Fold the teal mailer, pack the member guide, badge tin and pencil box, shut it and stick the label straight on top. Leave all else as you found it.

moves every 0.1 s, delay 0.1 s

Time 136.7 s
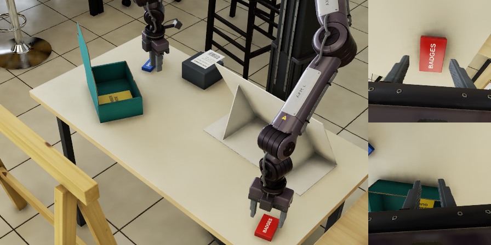C541 R471780651500600501553501415030e461677717 L554803496499600501589501454072e591686542

hold
hold
hold
hold
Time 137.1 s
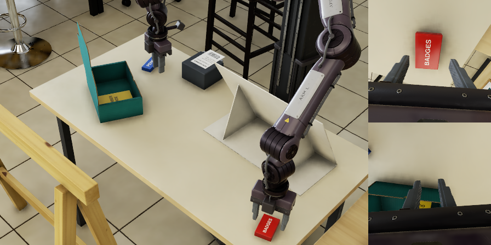C541 R472780651500600500553500415030e462677716 L554802495500600501589501454072e591686541

hold
hold
R501499501 L502510504
L501520508499499500500
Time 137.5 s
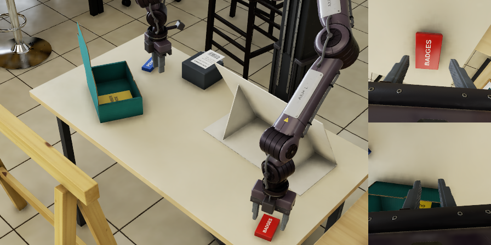C541 R472780650500600500553501415030e462677716 L555804495500600501589501454072e591687541

L500519508
L500513504
L500508501
L501506501
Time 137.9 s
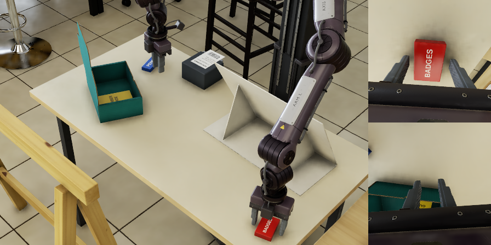C541 R472780651500600500553500415030e462677716 L554812497500600500589500455072e586692544

hold
hold
hold
L501499502500500500474
hold
